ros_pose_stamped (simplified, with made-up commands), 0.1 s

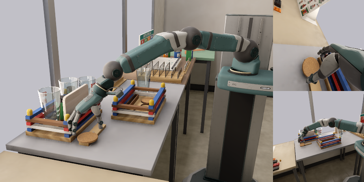R 665 -507 854, 0 0 -100, 75 -66 0, 88, tips 15 -5 124, 24 98 125, 6 98 125. Base. Camera 1432 11 1312, -87 -36 -32, -39 92 1
pose: {position: {x: 0.6646, y: -0.5070, z: 0.8545}, orientation: {x: -0.911, y: -0.412, z: -0.001, w: 0.000}}
gripper: {position: 0.0882}
thumb: {thumb_x: 0.0154, thumb_y: -0.0048, thumb_z: 0.1242}
index: {index_x: 0.0237, index_y: 0.0984, index_z: 0.1252}
middle: {middle_x: 0.0062, middle_y: 0.0985, middle_z: 0.1255}
base: {forward: 0.0000, left: 0.0000, turn_left: 0.000}

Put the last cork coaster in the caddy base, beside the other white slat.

pose: {position: {x: 0.6646, y: -0.5071, z: 0.8526}, orientation: {x: -0.911, y: -0.412, z: -0.001, w: 0.001}}
index: {index_x: 0.0236, index_y: 0.0983, index_z: 0.1252}
middle: {middle_x: 0.0061, middle_y: 0.0987, middle_z: 0.1255}
base: {forward: 0.0002, left: 0.0000, turn_left: 0.000}
